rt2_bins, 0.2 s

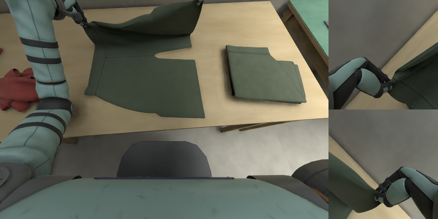R 670 -116 185, 32 3 -95, 94 7 32, 1, tips 13 26 104, 18 38 104, 3 40 106. L 660 317 115, 27 2 -96, -96 -7 -27, 0, tips 14 -27 103, 18 -38 104, 3 -35 104. Base. Head 0 56. Camera 194 0 418, 31 0 -95, 0 -100 0

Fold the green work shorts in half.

0 120 126 132 128 125 128 255 128 128 128 128 128 128 128 128 128 123 126 131 129 124 128 254 128 128 128 128 128 128 128 128 128 128 128 128 128 128
